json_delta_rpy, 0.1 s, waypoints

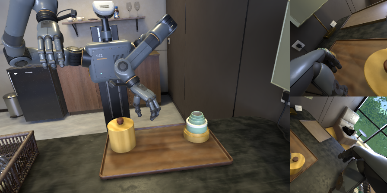R 570 -214 362, 0 0 -100, 100 0 0, 96, tips 17 -13 122, 29 106 123, 6 107 125, -18 107 121. L 602 69 101, 2 1 -100, -72 -70 -2, 47, tips 17 -15 124, 26 -78 125, 6 -79 125, -13 -40 67. Camera 1235 -99 453, -89 24 -38, 29 95 -7

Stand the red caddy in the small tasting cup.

{"right": {"position": {"x": -0.9, "y": -0.2, "z": -0.5}, "rotation": {"roll": 0.1, "pitch": -0.1, "yaw": 0.0}}, "left": {"position": {"x": -24.0, "y": -44.9, "z": -10.0}, "rotation": {"roll": -0.5, "pitch": 0.3, "yaw": 8.0}, "thumb": {"thumb_x": 0.3, "thumb_y": -0.1, "thumb_z": 0.0}, "index": {"index_x": -0.2, "index_y": 0.2, "index_z": 0.0}, "middle": {"middle_x": 0.0, "middle_y": -0.4, "middle_z": 0.4}, "ring": {"ring_x": -0.1, "ring_y": -0.2, "ring_z": -0.3}}}
